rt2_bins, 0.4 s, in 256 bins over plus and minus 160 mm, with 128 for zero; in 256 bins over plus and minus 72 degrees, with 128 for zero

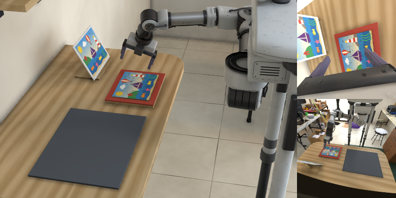R 657 -375 118, 30 -27 -92, -95 2 -32, 106. Base. Camera 312 1278 1030, 15 -83 -54, -99 -17 -2

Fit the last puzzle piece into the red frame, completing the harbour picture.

0 130 126 152 113 112 129 1 128 128 128
